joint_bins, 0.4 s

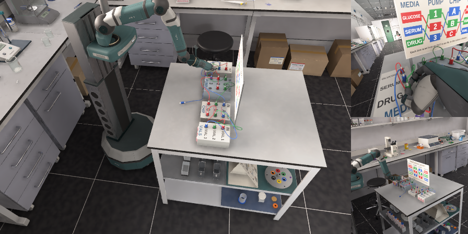R joints -24 68 98 -44 65, 634 301 88, 27 72 -64, 93 -37 -3, 1, tips 19 35 106, 19 56 109, 6 46 63. Torso joints 822. Base. Camera 1007 -1030 1173, -30 58 -76, 91 41 -5

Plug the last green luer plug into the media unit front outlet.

130 121 125 149 83 1 127 124 131 127 132 131 128 128 128 128 128 128 128
